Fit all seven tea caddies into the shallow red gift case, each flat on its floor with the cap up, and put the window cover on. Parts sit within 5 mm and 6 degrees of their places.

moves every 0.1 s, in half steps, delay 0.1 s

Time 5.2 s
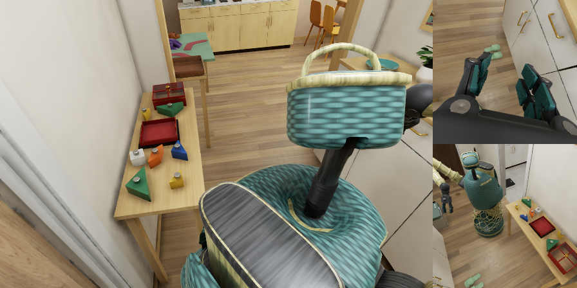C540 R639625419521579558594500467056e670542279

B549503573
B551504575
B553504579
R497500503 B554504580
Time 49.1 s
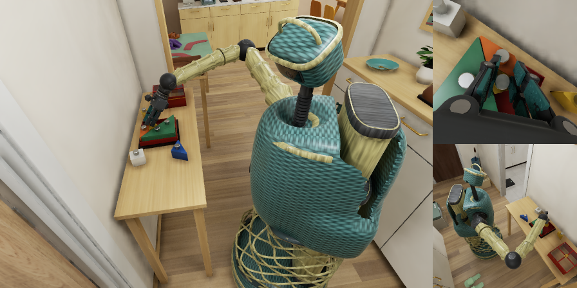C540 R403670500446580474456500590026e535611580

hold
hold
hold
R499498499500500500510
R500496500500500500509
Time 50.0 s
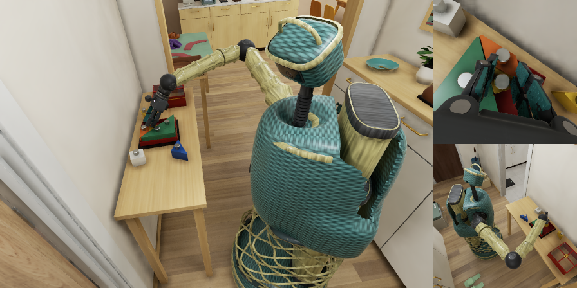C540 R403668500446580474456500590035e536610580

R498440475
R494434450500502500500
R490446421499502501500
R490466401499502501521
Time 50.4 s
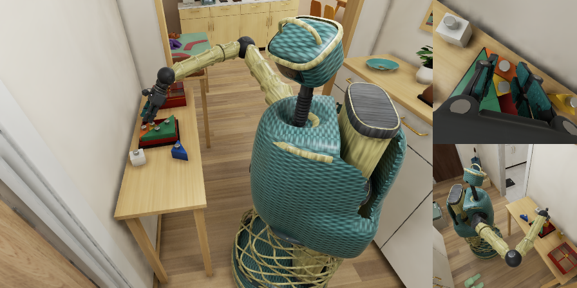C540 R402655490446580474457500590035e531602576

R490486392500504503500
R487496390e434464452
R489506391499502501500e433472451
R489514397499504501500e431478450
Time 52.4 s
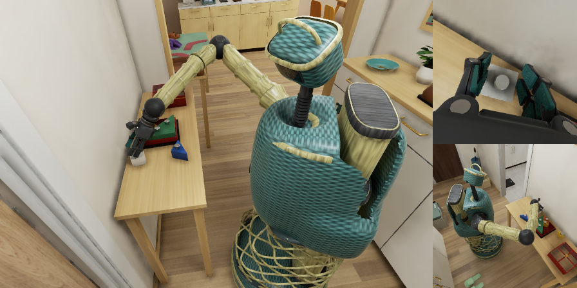C540 R394674449443578475461500592048e499597555

hold
hold
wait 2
R500480497
R501456499
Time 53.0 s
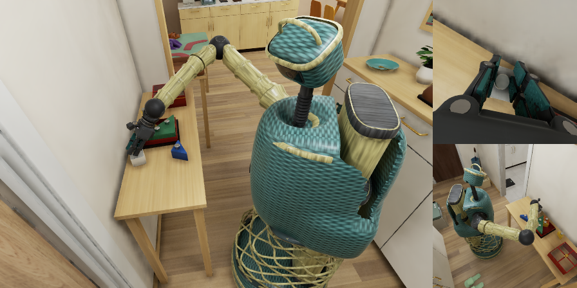C540 R394673449443578475461500592026e500596555

R501424501
R501406507500504500500
R503396520500508500500e534462503
R507400533500514500500e541464508
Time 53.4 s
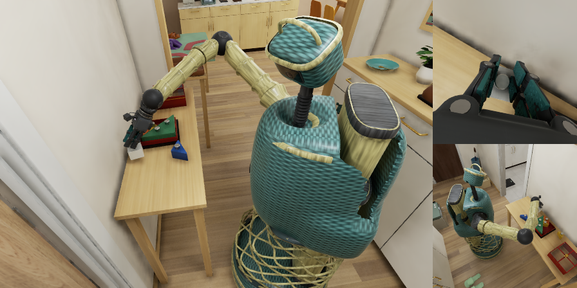C540 R394654451442578477463500593026e505589555

R512420555500524500500e548466512
R516444574501532501500e552472516
R517470587501536501500
R517490589500538500500
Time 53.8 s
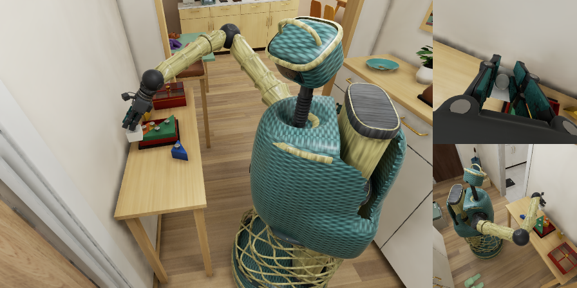C540 R397642464438578488480500598026e516583558

R519500591500540500500
R519502591501540499500
R519502591501538499500
R517502589501540499500
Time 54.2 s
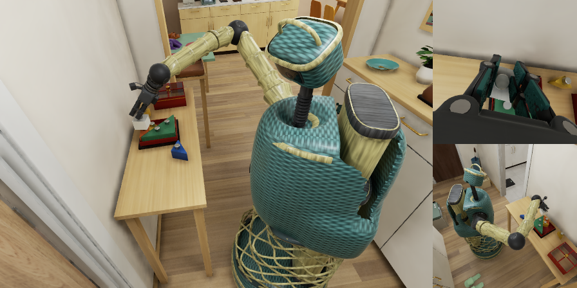C540 R401641483437578505508500600026e526582562

R519502591500540500500e529502516
R520502589500540500500e527504516
R519510591501538499500e525506514
R517522587501536499500
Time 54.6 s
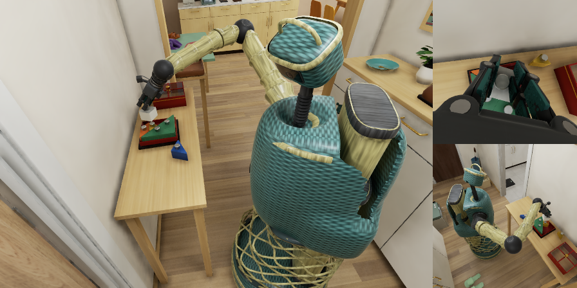C540 R406642505443578524539501592026e532582566

R512542567501530499500
R509558544501522501500
R504556521
R501542507501504499500
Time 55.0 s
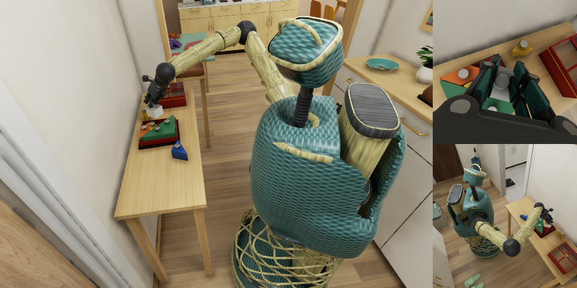C540 R408651516447578533553500585026e533586568

R501520499
R500506497500500500500
hold
hold
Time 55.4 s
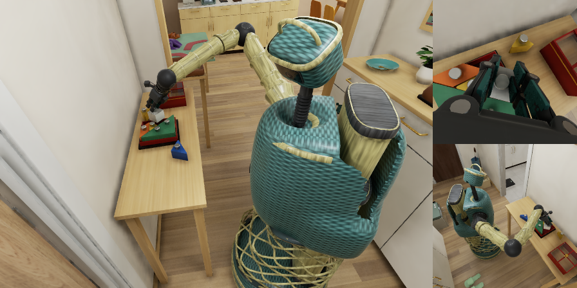C540 R408655516447578534554500584026e532587568

hold
R500508500
R501518501499500499500
R503526500
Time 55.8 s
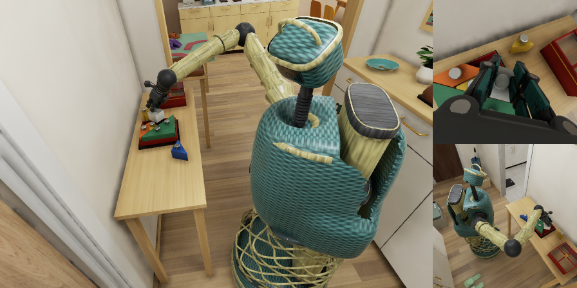C540 R408657516447578534554500584026e532587569

R503530497
R502532493
R500530494
R501528496
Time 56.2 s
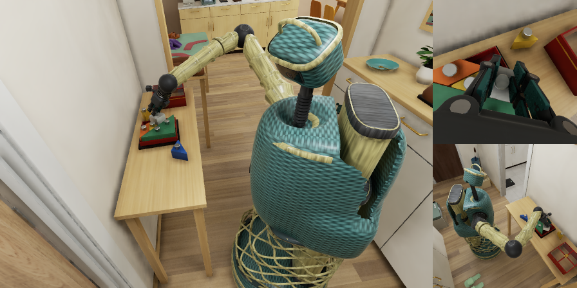C540 R408664516448578533554500584026e530589569

R501526496
R500524497
R499518496
R501512496
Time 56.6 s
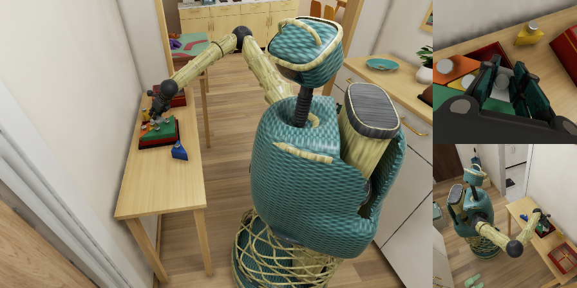C540 R408669515448578533554500584026e528591569

R500508497
hold
R500504500
hold
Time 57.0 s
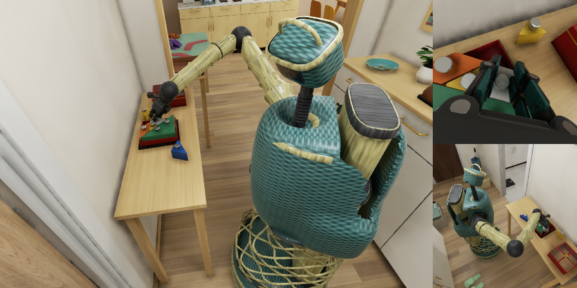C540 R408670515448578533554500584026e528591569

hold
R500504500500500500510
R500502500500500500509
hold
R500494500
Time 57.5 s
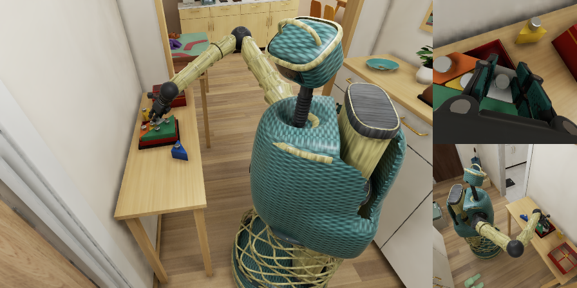C540 R408670515448578533554500584035e528591569

R501478499
R499464501500502500500
R483464517500512500500e494490494
R466474533500522500500
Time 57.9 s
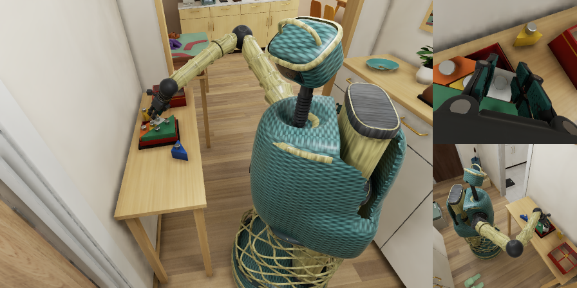C540 R407664516449578535557500582035e528589568

R454486547500530500500
R453492552501532501521
R453494552501534501500
R450498552501534501500
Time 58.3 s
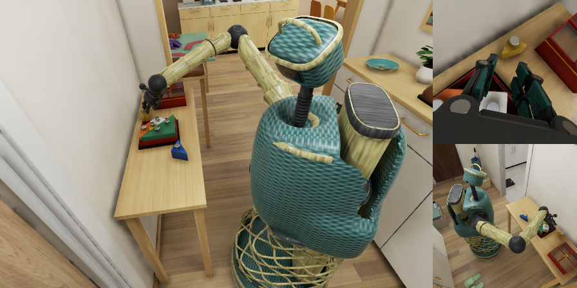C540 R397662527458578546574500567047e520588563

R450502552501534499500
R454502550503534500500
R458500543501530501500
R466502536501524501500
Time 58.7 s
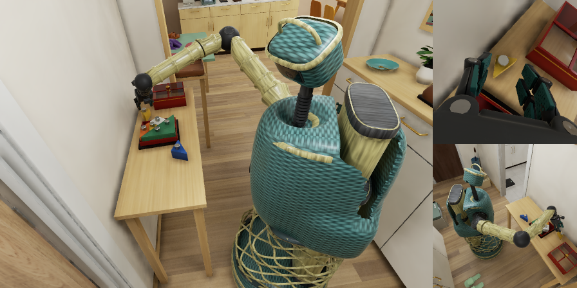C540 R387663538471578555588500547056e509588557

R476502527501518501500
R484504518501512501500
R491502508
hold
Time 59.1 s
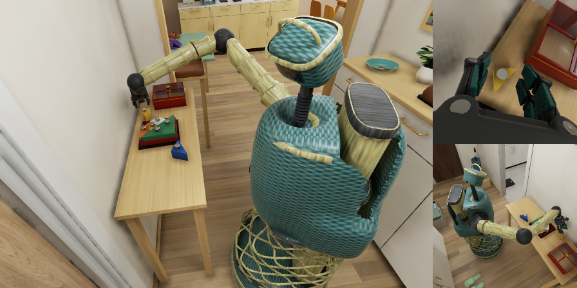C540 R383663542476578558592500538056e505589555

hold
hold
R497512511
R494524523
R494538523
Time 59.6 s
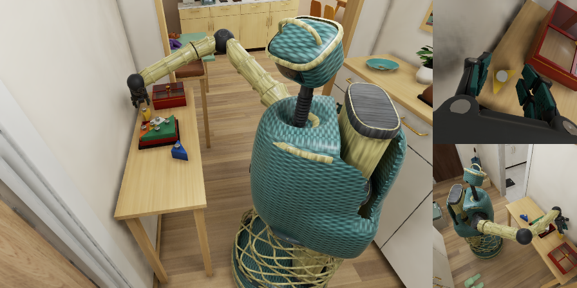C540 R382667545476578558592500539056e505591555

R497544517
R498536510
R500522503500500500460
R500510497
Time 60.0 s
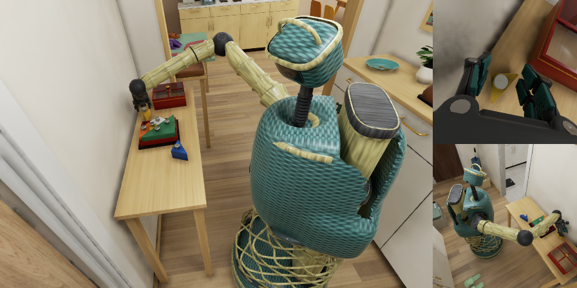C540 R382674547476578558592500539046e503594556

R500504497
hold
hold
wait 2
R501480499
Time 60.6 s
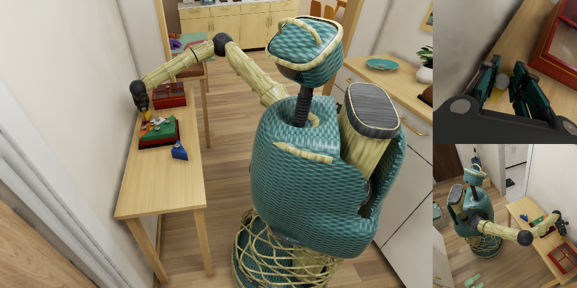C540 R382674547476578558592500539026e503594556

R503456497500496500500
R511432492500484500500e537480515
R519424488500472500500
R524438485500466500500
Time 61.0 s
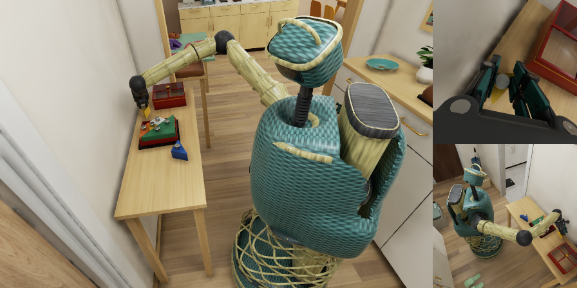C540 R384662546470578555587500549026e510590559

R523454483500462500500
R524470482500462500500
R526478483500462500500
R526482483500462500500
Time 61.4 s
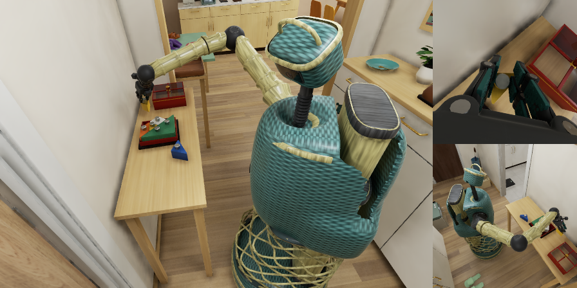C540 R388655542457578546573500568026e523589566

R524486482500460500500
R524488482500460500500
R527490482499462501500
R527494482497462500500
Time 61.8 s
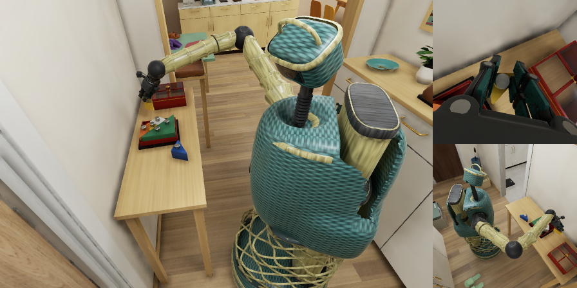C540 R394652539445577532550499587026e535592573

R526496483499462499500
R524498482500462500500
R524498482500460500500
R527498482500460500500
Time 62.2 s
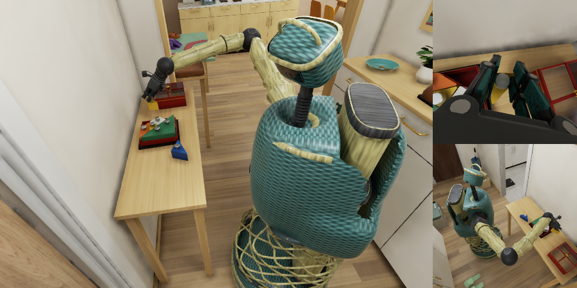C540 R400651535438578513520500598026e545598578

R527498482500462500500
R527500482500462500500
R524502482499460499500
R526502483499462499500
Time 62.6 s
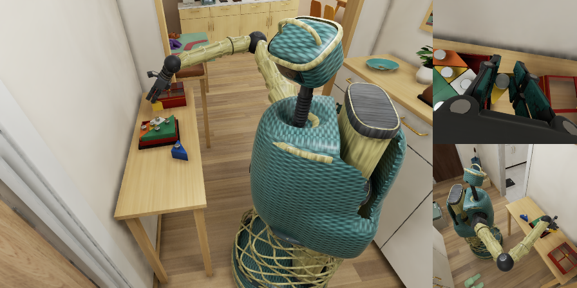C540 R405651531437578497495499600026e553604582

R526502483500462500500
R527502482500462500500e524536516
R527502482499460499500
R526504483499460499500
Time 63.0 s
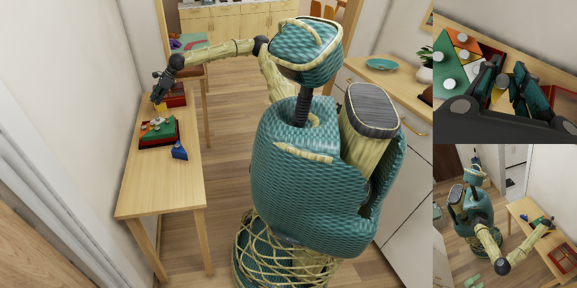C540 R412652527441578477463500593026e558610585

R526506483500462500500
R523506483500466500500
R520508486500470500500
R514510489499478499500
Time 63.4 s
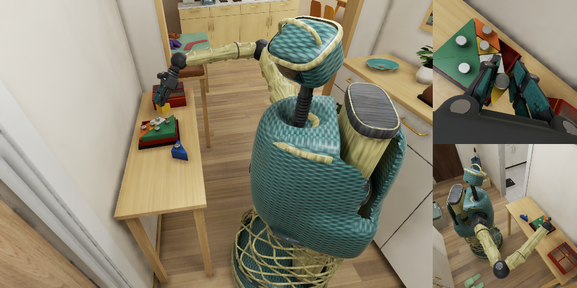C540 R417653524449578463441499581026e559615587

R511512492499486499500
R506506494500492500500
hold
hold
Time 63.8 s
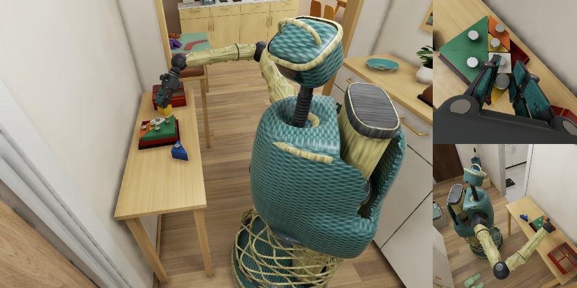C540 R418655523452577459435500576026e560616587

hold
R499508496
R500516492
R500522492500498500500
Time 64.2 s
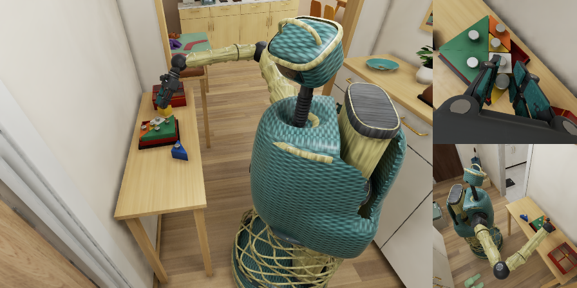C540 R418657522452578459435500576026e559617587

R501522496
R501522496
R502522493
R499520493
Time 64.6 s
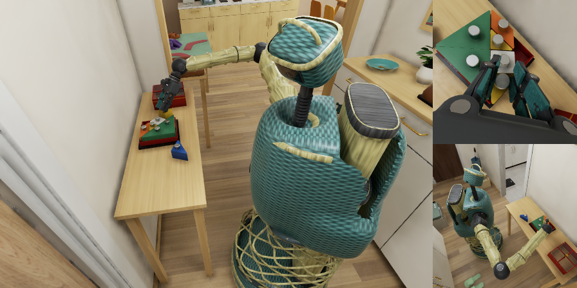C540 R418663521452577459435500576026e559618587

R499522496
R500524497
R501522499
R500520497
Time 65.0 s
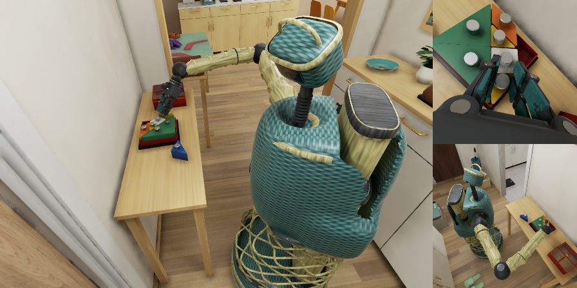C540 R418667521452577459435500576026e559619587

R499518496
R499514496
R500510497
hold
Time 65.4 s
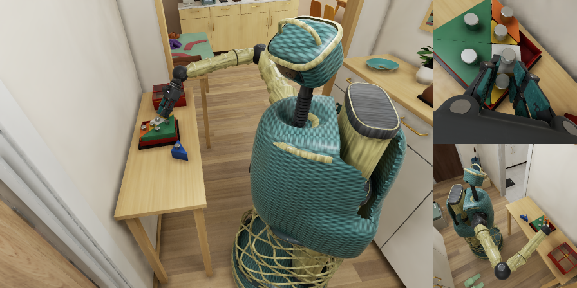C540 R418670520452578459435500576026e558620587

hold
R500502500499500499510
R500502500500500500509
R500500497
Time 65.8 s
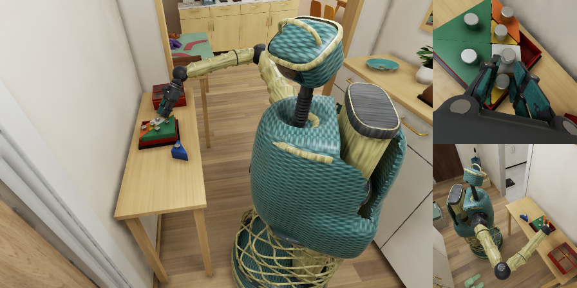C540 R418670521452578459435500576034e558620587

R500494497
R500478497
R501462496
R510448479500504500500
